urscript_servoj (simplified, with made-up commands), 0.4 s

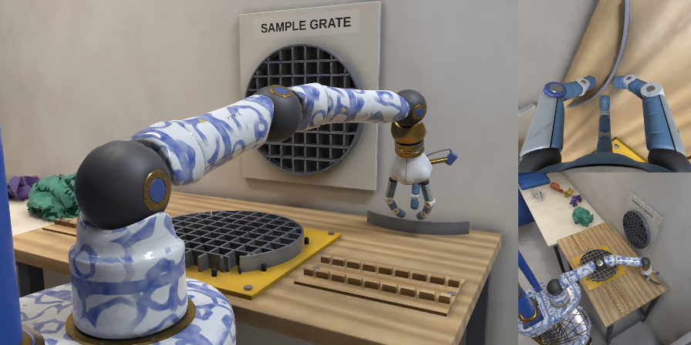R joints -1 76 -66 39 75 70 142, 765 -174 55, 34 2 -94, -94 -3 -34, 30, tips 0 -23 147, 20 11 146, -20 12 147. Torso joints 518. Base. Camera -377 -450 354, 85 50 -18, 51 -86 -2
servoj([-0.0223, 1.3291, -1.1487, 0.6761, 1.3095, 1.2281, 2.4766])
rq_move(201)
set_thumb([0.000, -0.023, 0.147])
set_index([0.020, 0.011, 0.146])
set_middle([-0.020, 0.012, 0.147])
set_torso([0.518])
set_base([0.000, 0.000, 0.0000])

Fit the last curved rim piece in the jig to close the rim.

servoj([-0.0549, 1.3832, -1.2092, 0.7311, 1.4080, 1.2063, 2.4309])
rq_move(223)
set_thumb([0.000, -0.015, 0.147])
set_index([0.014, 0.008, 0.146])
set_middle([-0.014, 0.008, 0.147])
